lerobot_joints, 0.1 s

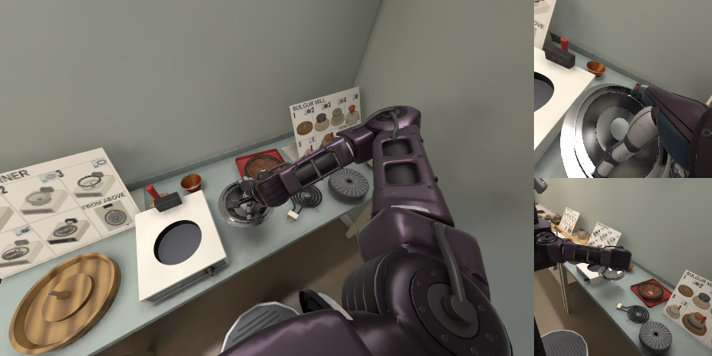R joints 94 56 -120 137 29 -66 115, 425 -126 166, 5 25 -97, 99 -17 1, 81, tips 15 -23 96, 18 112 89, 2 113 91, -11 112 87, -32 104 71. Torso joints 719. Base. Head -29 49. Camera 119 -41 638, 58 -31 -75, -48 -88 0
{"j1.pos": 94.0, "j2.pos": 55.5, "j3.pos": -119.7, "j4.pos": 136.8, "j5.pos": 28.8, "j6.pos": -65.6, "j7.pos": 115.2, "grip.pos": 100, "thumb_x.pos": 14.9, "thumb_y.pos": -22.5, "thumb_z.pos": 96.0, "index_x.pos": 17.7, "index_y.pos": 111.6, "index_z.pos": 89.0, "middle_x.pos": 1.9, "middle_y.pos": 113.1, "middle_z.pos": 90.5, "ring_x.pos": -11.0, "ring_y.pos": 111.8, "ring_z.pos": 87.1, "little_x.pos": -32.3, "little_y.pos": 104.3, "little_z.pos": 70.7, "t1.pos": 719.5, "forward.pos": 0.0, "left.pos": 0.0, "turn_left.pos": 0.0, "pan.pos": -28.6, "tilt.pos": 48.8}

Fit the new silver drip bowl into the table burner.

{"j1.pos": 95.0, "j2.pos": 45.1, "j3.pos": -114.6, "j4.pos": 136.2, "j5.pos": 35.2, "j6.pos": -72.8, "j7.pos": 119.6, "grip.pos": 100, "thumb_x.pos": 16.7, "thumb_y.pos": -33.6, "thumb_z.pos": 87.9, "index_x.pos": 19.5, "index_y.pos": 115.5, "index_z.pos": 85.8, "middle_x.pos": 1.0, "middle_y.pos": 115.8, "middle_z.pos": 88.6, "ring_x.pos": -13.2, "ring_y.pos": 117.0, "ring_z.pos": 82.8, "little_x.pos": -32.6, "little_y.pos": 104.6, "little_z.pos": 69.5, "t1.pos": 720.6, "forward.pos": 0.0, "left.pos": 0.0, "turn_left.pos": 0.0, "pan.pos": -28.6, "tilt.pos": 48.8}
